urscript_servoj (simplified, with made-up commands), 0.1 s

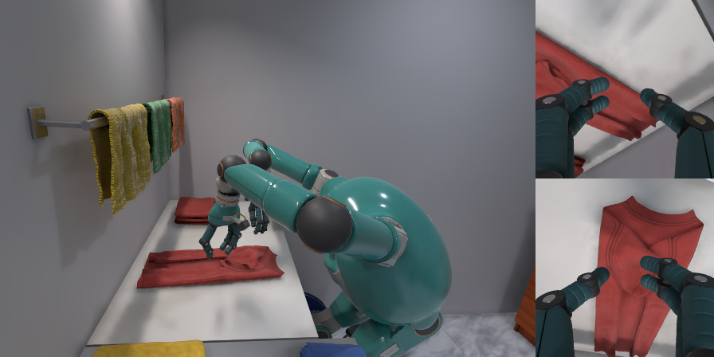R joints 135 57 -72 120 112 -93 -14, 393 -55 901, 0 0 -100, -31 95 0, 34, tips 0 -26 145, 12 25 146, -12 25 146. L joints 147 75 -91 108 -69 84 104, 511 155 933, 14 -8 -99, 75 66 5, 34, tips 0 26 146, 12 -25 147, -12 -25 147. Torso joints 297. Base. Camera 474 868 1356, -11 -95 -29, -99 10 6
right: servoj([2.3628, 1.0011, -1.2540, 2.0887, 1.9545, -1.6199, -0.2509])
right: rq_move(186)
right: set_thumb([0.000, -0.026, 0.145])
right: set_index([0.012, 0.025, 0.146])
right: set_middle([-0.012, 0.025, 0.146])
left: servoj([2.5614, 1.3020, -1.5941, 1.8901, -1.2064, 1.4577, 1.8220])
left: rq_move(187)
left: set_thumb([0.000, 0.026, 0.146])
left: set_index([0.012, -0.025, 0.147])
left: set_middle([-0.012, -0.025, 0.147])
set_torso([0.297])
set_base([0.000, 0.000, 0.0000])

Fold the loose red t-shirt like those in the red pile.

right: servoj([2.3378, 1.0257, -1.2327, 2.1359, 1.9465, -1.6135, -0.3532])
left: servoj([2.5589, 1.3086, -1.5836, 1.9509, -1.1912, 1.4545, 1.8136])
left: rq_move(186)
